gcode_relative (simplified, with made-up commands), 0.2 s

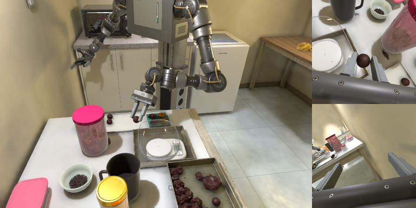R 317 -545 98, 82 57 -7, 54 -81 -23, 110. L 512 288 146, 67 12 -73, 19 -98 1, 33. Base. Camera 1024 855 711, -63 -55 -54, -66 75 1

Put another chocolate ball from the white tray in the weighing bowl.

T2 G91 G1 X-9.7 Y40.6 Z-15.8 A0.1 B0.4 C3.0 S32.3
